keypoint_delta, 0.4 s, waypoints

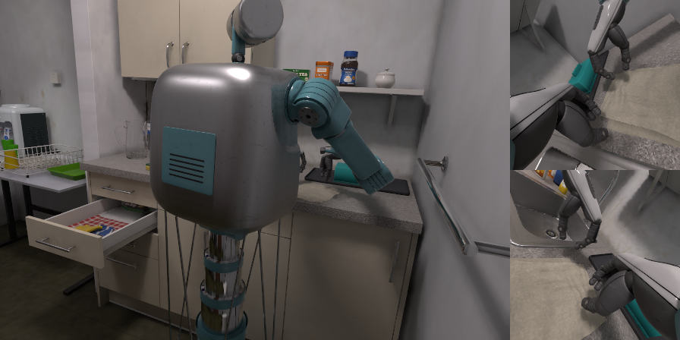R 317 338 1282, -4 99 12, -10 -12 99, 26, tips 15 26 124, 21 68 125, 4 67 125. L 202 337 1355, 12 99 2, -95 12 -30, 27, tips 15 -26 124, 21 -68 125, 4 -67 125. Base. Camera 706, 1 25 97, 100 -5 0

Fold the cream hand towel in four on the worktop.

R506499530509498489499503488t500500500i500500500m500500500 L515498524490498505484503493t500500500i500500500m500500500 B500500500
